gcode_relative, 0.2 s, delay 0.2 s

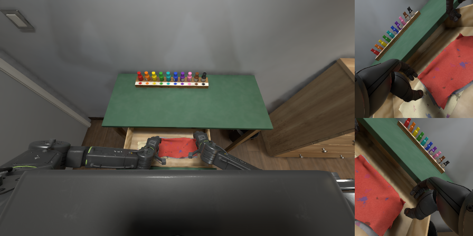R 342 -107 790, 7 1 -100, 99 13 7, 33, tips 13 17 104, 20 62 106, 5 62 106, -8 34 55, -18 33 50. L 316 109 782, 6 -1 -100, -99 14 -6, 32, tips 13 -17 104, 20 -61 105, 6 -61 105, -8 -34 55, -18 -33 50. Base. Head 0 62. Camera 116 0 1492, 47 0 -88, 0 -100 0

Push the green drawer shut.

T1 G91 G1 X-5.5 Y-12.2 Z22.9 A0.4 B-1.8 C0.0 S44.6
T1 M100 (thumb) -0.1 -2.5 0.0
T1 M100 (index) 0.0 2.4 0.0
T1 M100 (middle) 0.0 3.3 0.0
T2 G91 G1 X-28.8 Y11.8 Z14.5 A0.1 B-1.1 C1.0 S38.3
T2 M100 (thumb) -0.1 0.9 0.0
T2 M100 (index) 0.0 -1.2 0.0
T2 M100 (middle) 0.0 -1.0 0.0
